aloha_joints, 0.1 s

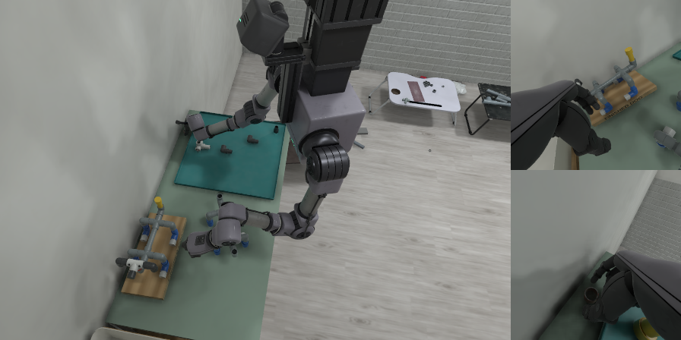R joints 9 18 52 -29 -55 124, 444 -559 18, 33 -8 -94, -23 -97 1, 26, tips 15 17 124, 23 74 126, 5 43 75, -11 40 67, -27 37 60. L joints 2 3 127 15 -92 -12, 449 241 266, 1 -3 -100, -95 32 -2, 55, tips 15 -11 125, 24 -81 125, 5 -82 125, -11 -40 66, -27 -38 59. Torso joints 586. Base. Camera 400 735 1428, -15 -55 -82, -97 23 3
[0.037, 0.055, 2.215, 0.262, -1.607, -0.210, 0.58, 0.015, -0.011, 0.125, 0.024, -0.081, 0.125, 0.005, -0.082, 0.125, -0.011, -0.040, 0.066, -0.027, -0.038, 0.059, 0.161, 0.309, 0.906, -0.499, -0.958, 2.160, 0.28, 0.015, 0.017, 0.124, 0.023, 0.074, 0.126, 0.005, 0.043, 0.075, -0.011, 0.040, 0.067, -0.027, 0.037, 0.060, 0.586, 0.000, 0.000, 0.000]

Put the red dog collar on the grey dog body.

[0.037, 0.056, 2.216, 0.263, -1.607, -0.209, 0.58, 0.015, -0.012, 0.125, 0.024, -0.081, 0.125, 0.005, -0.082, 0.126, -0.011, -0.040, 0.066, -0.027, -0.037, 0.059, 0.169, 0.303, 0.877, -0.513, -0.941, 2.175, 0.21, 0.015, 0.021, 0.124, 0.022, 0.067, 0.126, 0.005, 0.043, 0.074, -0.011, 0.040, 0.067, -0.027, 0.037, 0.060, 0.586, 0.000, 0.000, 0.000]
